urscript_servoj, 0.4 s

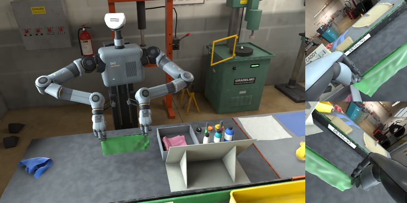R joints 33 77 -58 135 27 -72 86, 501 -213 994, 1 0 -100, 98 -18 1, 0, tips 16 35 124, 24 51 125, 6 51 125, -14 43 56. L joints 51 44 -68 118 27 -78 74, 537 12 995, 0 0 -100, -98 18 0, 0, tips 15 -40 124, 23 -47 124, 6 -50 124, -14 -43 56. Torso joints 739. Base. Camera 1518 -219 1782, -83 24 -50, 30 95 -4
servoj([0.5744, 1.3494, -1.0050, 2.3621, 0.4663, -1.2610, 1.5007]) # right
rq_move(255) # right
set_thumb([0.016, 0.035, 0.124]) # right
set_index([0.024, 0.051, 0.125]) # right
set_middle([0.006, 0.051, 0.125]) # right
set_ring([-0.014, 0.043, 0.056]) # right
servoj([0.8946, 0.7713, -1.1874, 2.0632, 0.4773, -1.3628, 1.2935]) # left
rq_move(255) # left
set_thumb([0.015, -0.040, 0.124]) # left
set_index([0.023, -0.047, 0.124]) # left
set_middle([0.006, -0.050, 0.124]) # left
set_ring([-0.014, -0.043, 0.056]) # left
set_torso([0.739])
set_base([0.000, 0.000, 0.0000])

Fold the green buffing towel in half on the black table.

servoj([0.5794, 1.3528, -0.9998, 2.3701, 0.5126, -1.2717, 1.4889]) # right
set_thumb([0.020, 0.064, 0.111]) # right
set_index([0.023, 0.035, 0.118]) # right
set_middle([0.006, 0.039, 0.117]) # right
set_ring([-0.013, 0.042, 0.057]) # right
servoj([0.8939, 0.7749, -1.1804, 2.0725, 0.5120, -1.3804, 1.2843]) # left
set_thumb([0.021, -0.069, 0.111]) # left
set_index([0.023, -0.035, 0.118]) # left
set_middle([0.006, -0.038, 0.117]) # left
set_ring([-0.013, -0.043, 0.056]) # left
set_base([0.000, 0.000, 0.0002])
